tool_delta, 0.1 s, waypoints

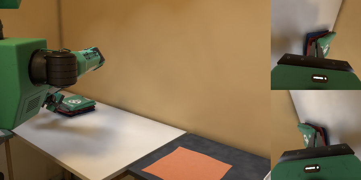R -396 571 1580, 55 60 58, -41 80 -44, 7. L -494 570 1668, 54 61 58, 42 -79 44, 5. Base. Camera 631, 0 28 96, 100 -1 0

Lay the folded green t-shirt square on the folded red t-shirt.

R499502499500500500515 L502498500501500500517 B500500501
